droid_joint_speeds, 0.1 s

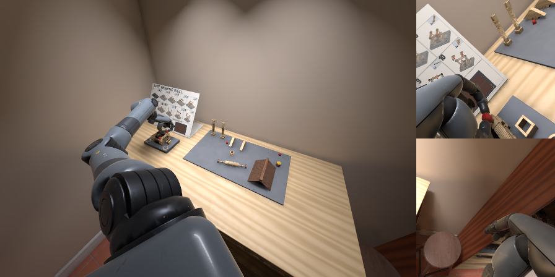R joints 38 75 -10 126 69 -93 48, 540 -275 1139, 0 0 -100, 100 0 0, 96, tips 17 -13 122, 29 106 123, 6 107 125, -18 107 121. L joints -34 64 47 65 92 -64 -43, 224 817 878, 0 0 -100, -97 -25 0, 2, tips 17 -33 107, 25 -57 108, 6 -45 64, -13 -42 57. Torso joints 633. Base. Head 60 39. Camera 93 74 1399, 39 67 -63, 87 -50 0

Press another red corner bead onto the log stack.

[0.00, 0.00, 0.00, 0.00, 0.00, 0.00, 0.00, 0.00, 0.000, 0.000, 0.000, 0.000, 0.000, 0.000, 0.000, 0.000, 0.000, 0.000, 0.000, 0.000, 0.03, -0.01, -0.03, -0.04, 0.00, 0.01, -0.03, 1.00, 0.000, 0.000, 0.000, 0.000, 0.000, 0.000, 0.000, 0.000, 0.000, 0.000, 0.000, 0.000, 0.000, 0.000, 0.000, 0.00, 0.00, 0.00]
